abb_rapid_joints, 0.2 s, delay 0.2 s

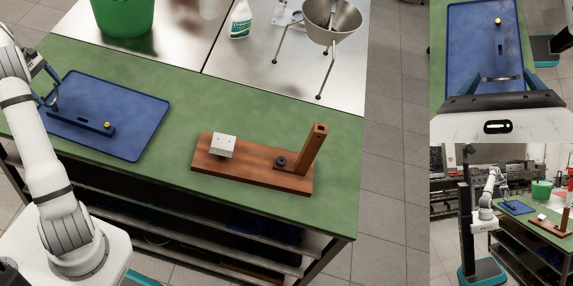R joints -51 45 75 -22 87 145, 472 383 132, 3 -56 -83, -100 -5 0, 97. Torso joints 495. Base. Camera -197 -409 1124, 58 16 -80, 38 -92 10
MoveAbsJ [-51.3,45.2,74.9,-21.7,86.9,144.8], vmax, fine, tool0;
g_MoveTo 96.6;
Set_torso [495.0];
Set_base [0.0,0.0,0.0];

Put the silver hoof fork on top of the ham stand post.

MoveAbsJ [-51.3,46.0,75.2,-21.7,85.8,145.2], vmax, fine, tool0;
Set_base [0.2,0.0,0.0];
